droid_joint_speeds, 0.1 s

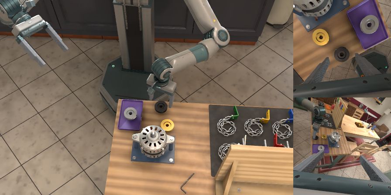R joints 53 39 -23 114 -100 81 -29, 654 -151 1262, 43 70 -56, 90 -28 34, 128. L joints 46 40 -51 101 -121 102 30, 585 279 919, 0 0 -100, -27 -96 0, 92. Torso joints 838. Camera 1385 386 2215, -53 -12 -84, -18 98 -3

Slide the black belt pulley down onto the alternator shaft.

[0.00, 0.00, 0.00, 0.00, 0.00, 0.00, 0.00, 0.00, -0.07, -0.02, -0.05, -0.10, -0.08, -0.12, -0.05, 0.32, 0.000]
